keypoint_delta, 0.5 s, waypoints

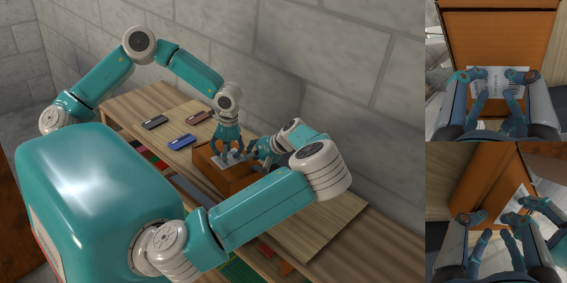R 141 736 894, -48 76 44, -30 -61 74, 32, tips 0 -27 126, 18 0 123, 0 18 123, -18 0 123. L 67 751 936, 2 100 2, 19 -2 98, 40, tips 0 27 124, 27 0 123, 0 -27 123, -25 0 124. Base. Camera 853, 2 60 80, 100 -3 0

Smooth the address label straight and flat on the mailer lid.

R508470452498495505503504494t500509497i500500500m500500499r500500500 L495508478500500505498500496i500500501m500500500r499500500
